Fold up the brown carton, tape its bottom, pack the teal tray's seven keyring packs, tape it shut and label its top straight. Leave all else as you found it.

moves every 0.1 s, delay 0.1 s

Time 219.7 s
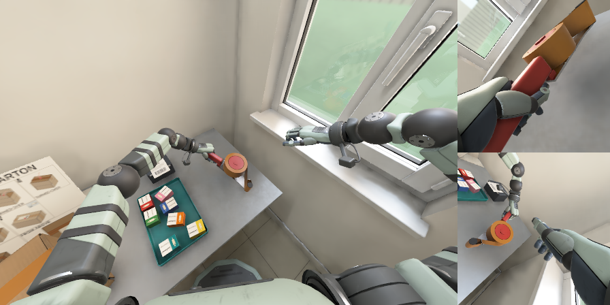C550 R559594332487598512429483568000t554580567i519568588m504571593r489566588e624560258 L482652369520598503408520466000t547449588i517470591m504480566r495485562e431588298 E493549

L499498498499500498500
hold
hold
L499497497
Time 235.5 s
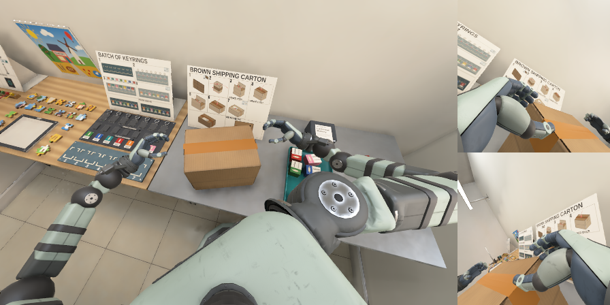C559 R541609335401503484483480597048t513509604i517570606m504570605r490570602e618577270 L446610324599500511510517402048t513491605i518430605m503430605r490429602e393611223 E468558

R505500495
hold
hold
hold
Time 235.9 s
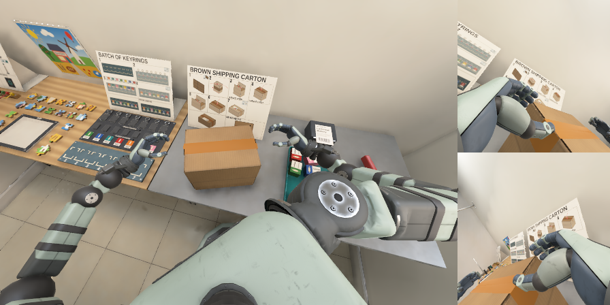C559 R544610333400500492492483598048t513509604i517570606m504570605r490570602e618576261 L447610324599500511510517402048t513491605i518430605m503430605r490429602e393611223 E468558

hold
L499499497
hold
hold
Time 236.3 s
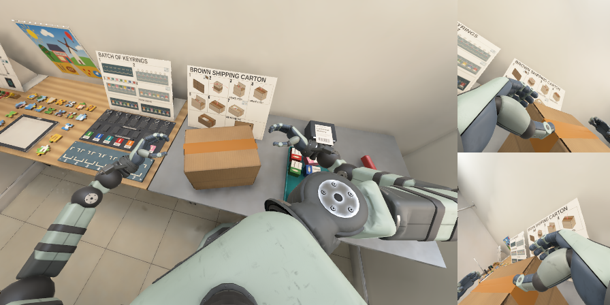C559 R544610333400500492492483598048t513509604i517570606m504570605r490570602e618576261 L446610324599500511510517402048t513491605i518430605m503430605r490429602e393611223 E468558

hold
Le498497500
Le494490501
Le492484502
Le492483504
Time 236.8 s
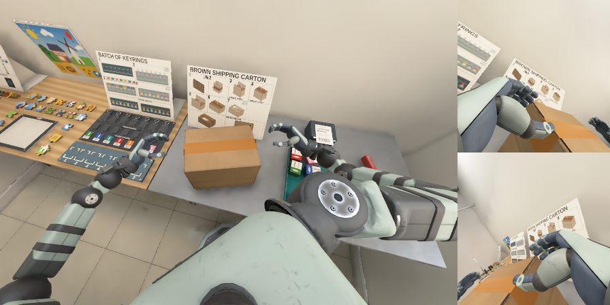C559 R544609333400500492492483598048t513509604i517570606m504570605r490570602e618576261 L446610324599500511510517402048t513491605i518430605m503430605r490429602e392609223 E468558

Le493483504
Le494484506
L499499499e494483506
Le495483507
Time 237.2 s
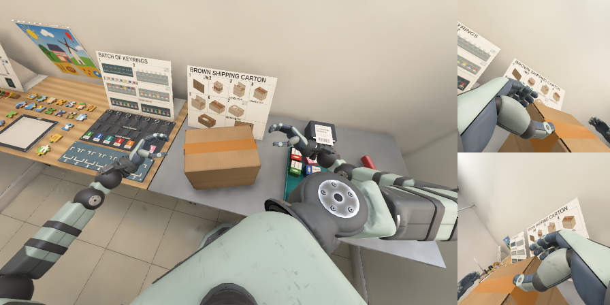C559 R544610333400500492492483598048t513509604i517570606m504570605r490570602e618577261 L447610324599500510510517402048t513491605i518430605m503430605r490429602e388600226 E468558

Le496483508
Le497484509
Le498484510
Le499488508
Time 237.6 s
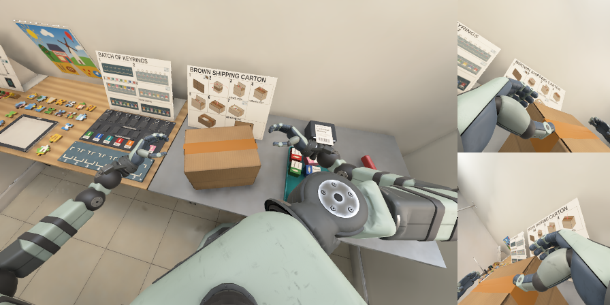C559 R544609333400500492492483598048t513509604i517570606m504570605r490570602e618576261 L446610324599500510510517402048t513491605i518430605m503430605r490429602e386592229 E468558

hold
hold
hold
R494520496508500501500 L507519499508500500500
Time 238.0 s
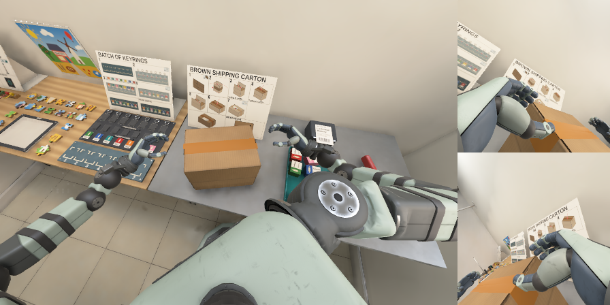C559 R544609333400500492492483598048t513509604i517570606m504570605r490570602e618576261 L446609324599500510510517402048t513491605i518430605m503430605r490429602e386591230 E468558

R489539494515501502500e495540519 L514539500516500501500
R486543495516501502500e491547516 L517544501517500501500
R486537495515500501500e488544510 L517537501515500501500
R485524494510500500500 L517524499510500501500
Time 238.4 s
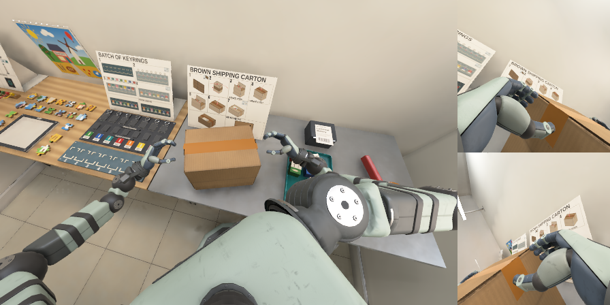C559 R540623332400499493494466594048t513509604i517570606m504570605r490570602e616590266 L451623324599499510510534407048t513491605i518430605m503430605r490429602e393603235 E468558

R484511495504500500500 L517510499
R483503495 L516503499501500500500
R484500497 L515501499
R491499499 L510499500
